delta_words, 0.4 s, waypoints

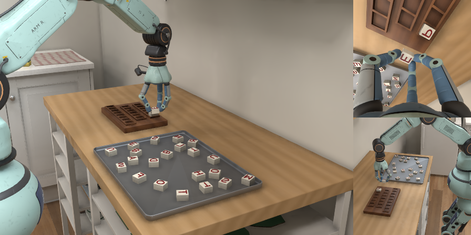R -67 419 1303, -1 100 -1, 92 1 40, 21, tips 0 -35 147, 9 5 147, -9 5 147. Base. Camera 1377, 0 33 94, 100 1 0

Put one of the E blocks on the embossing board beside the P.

R left 21 down 9 away 81 tipaway 1 ccw 4 close 15t500506499i497496498m503495498 B500500500
